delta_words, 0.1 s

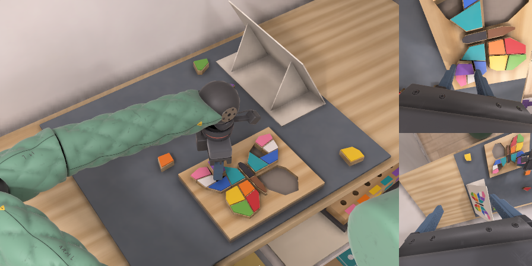R 351 661 1016, 0 100 0, -89 0 -47, 110. L 36 1030 813, 0 100 0, 14 0 -99, 44. Camera 1092, 0 75 66, 100 0 0

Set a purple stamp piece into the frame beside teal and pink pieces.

R right 0 L down 5 near 3 close 4
